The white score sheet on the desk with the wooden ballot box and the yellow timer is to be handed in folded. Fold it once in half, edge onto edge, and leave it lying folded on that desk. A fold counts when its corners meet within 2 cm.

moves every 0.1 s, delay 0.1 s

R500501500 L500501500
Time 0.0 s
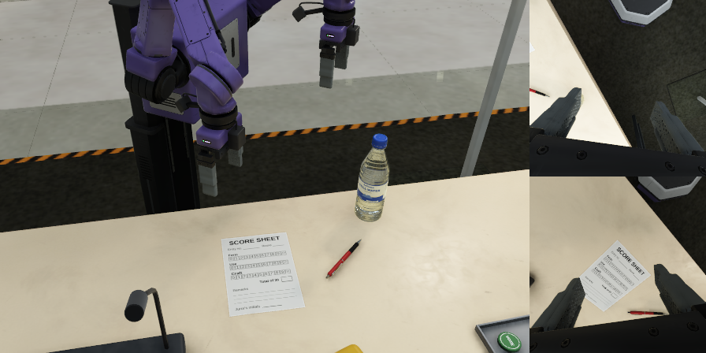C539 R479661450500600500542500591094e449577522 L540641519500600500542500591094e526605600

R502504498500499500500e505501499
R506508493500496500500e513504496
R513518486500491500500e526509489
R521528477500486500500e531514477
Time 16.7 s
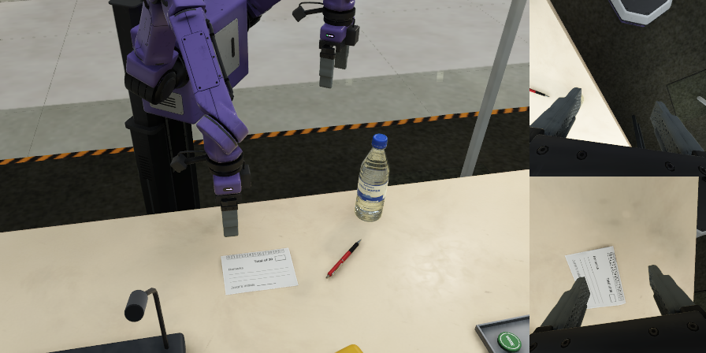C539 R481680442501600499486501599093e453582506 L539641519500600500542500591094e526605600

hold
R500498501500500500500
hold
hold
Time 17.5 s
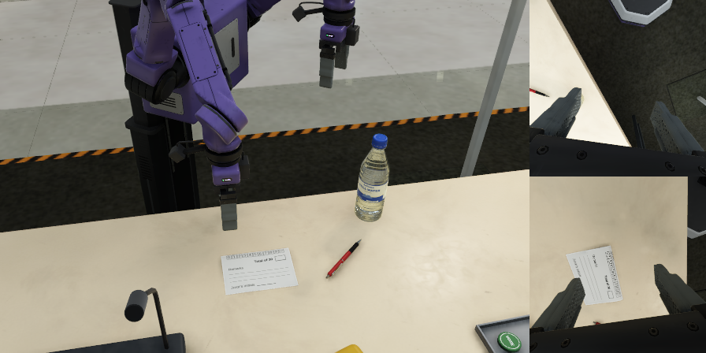C539 R481677443500600500486500599094e451580509 L540641519500600500542500591094e526605600

hold
hold
hold
hold
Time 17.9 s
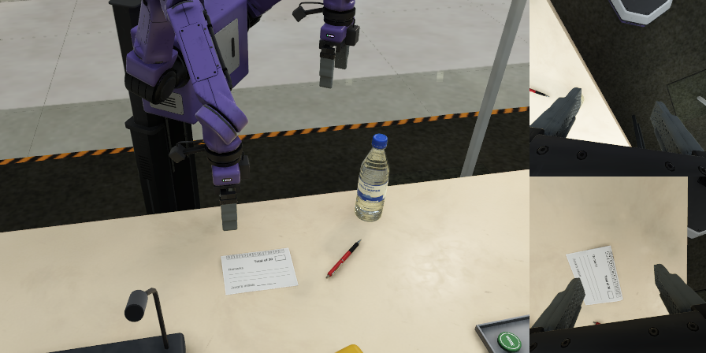C539 R481677443500600500486500599094e451580509 L540641519500600500542500591094e526605600

done
